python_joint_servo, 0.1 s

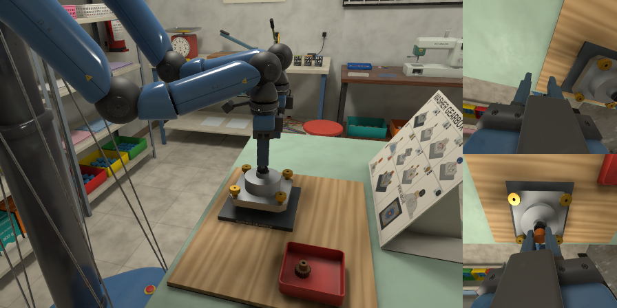R joints -22 26 78 0 -104 20, 551 -23 995, 0 0 -100, 4 -100 0, 23. L joints -4 25 78 0 -102 0, 584 180 984, 0 0 -100, -8 -100 0, 35. Torso joints 825. Base. Camera 577 -752 1367, -13 89 -44, 99 13 -3
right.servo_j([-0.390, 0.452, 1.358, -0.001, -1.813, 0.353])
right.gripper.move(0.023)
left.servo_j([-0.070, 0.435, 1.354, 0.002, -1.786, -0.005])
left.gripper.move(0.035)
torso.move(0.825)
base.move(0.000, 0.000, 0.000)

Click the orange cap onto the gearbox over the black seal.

right.servo_j([-0.390, 0.449, 1.352, -0.001, -1.804, 0.354])
right.gripper.move(0.001)
